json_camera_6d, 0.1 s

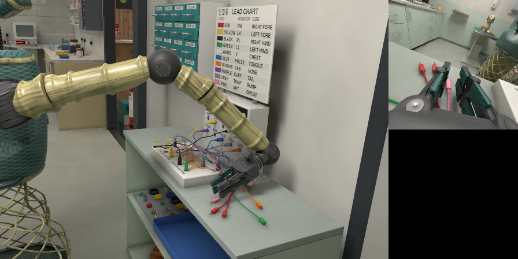R 85 193 1172, -78 46 -42, -57 -25 78, 24. Base. Camera 1328, 4 -96 -29
{"arm": {"position": [0.085, 0.193, 1.172], "rotation": [-0.250, -0.851, -0.462, -0.574, -0.254, 0.779], "gripper": 0.024}, "base": [0.000, 0.000, 0.000]}

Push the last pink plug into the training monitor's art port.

{"arm": {"position": [0.084, 0.197, 1.171], "rotation": [-0.246, -0.853, -0.460, -0.573, -0.255, 0.779], "gripper": 0.024}, "base": [0.000, 0.000, 0.000]}
